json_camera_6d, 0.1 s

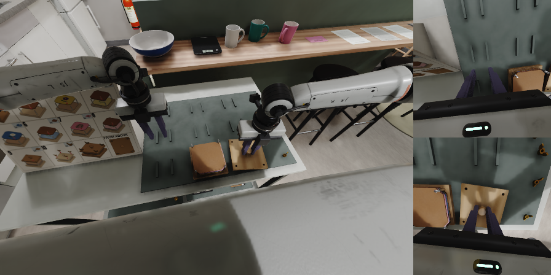R 163 53 540, 0 54 84, 100 -4 2, 23. L -181 -12 513, 1 54 84, 98 -16 10, 38. Base. Head -10 57. Camera 528, 0 -54 -84
{"right": {"position": [0.163, 0.053, 0.540], "rotation": [-0.047, -0.842, 0.538, 0.999, -0.041, 0.025], "gripper": 0.023}, "left": {"position": [-0.181, -0.012, 0.513], "rotation": [-0.185, -0.827, 0.530, 0.983, -0.158, 0.095], "gripper": 0.038}, "base": [0.000, 0.000, 0.000], "head": [-0.183, 1.002]}

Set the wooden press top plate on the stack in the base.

{"right": {"position": [0.163, 0.047, 0.530], "rotation": [-0.047, -0.842, 0.537, 0.999, -0.040, 0.025], "gripper": 0.017}, "left": {"position": [-0.181, -0.012, 0.513], "rotation": [-0.185, -0.827, 0.530, 0.983, -0.158, 0.095], "gripper": 0.038}, "base": [0.000, 0.000, 0.001], "head": [-0.181, 1.000]}
